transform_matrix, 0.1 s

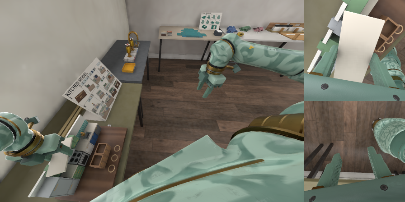R 312 -424 305, 0 0 -100, -97 26 0, 48. L 331 244 239, -1 1 -100, -18 -98 -1, 57. Base. Head -26 50. Camera 97 -34 669, 57 -28 -77, -44 -90 0
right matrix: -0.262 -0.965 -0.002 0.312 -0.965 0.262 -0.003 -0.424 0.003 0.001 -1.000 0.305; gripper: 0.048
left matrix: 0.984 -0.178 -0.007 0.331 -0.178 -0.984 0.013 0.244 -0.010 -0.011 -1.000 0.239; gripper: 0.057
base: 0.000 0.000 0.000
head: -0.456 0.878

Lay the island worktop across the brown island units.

right matrix: -0.262 -0.965 -0.001 0.312 -0.965 0.262 -0.002 -0.424 0.002 0.001 -1.000 0.305
left matrix: 0.938 -0.346 -0.010 0.328 -0.346 -0.938 0.007 0.189 -0.012 -0.003 -1.000 0.203; gripper: 0.052
